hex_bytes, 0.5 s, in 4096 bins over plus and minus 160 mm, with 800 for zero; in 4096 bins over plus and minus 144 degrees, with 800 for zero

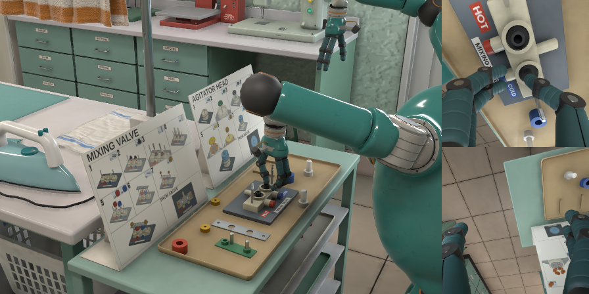R 372 475 1801, 0 100 0, -61 0 -80, 126, tips 0 -75 146, 12 74 147, -12 74 147. L 148 728 1421, -1 100 2, -64 -2 77, 23, tips 0 21 145, 12 -19 147, -12 -19 147. Base. Camera 798, 0 40 92, 100 0 0

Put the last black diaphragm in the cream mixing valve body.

80080080080080080000080080080080080080080080080081D82B57D800800800DFA8008077F7800800802800803802800800800
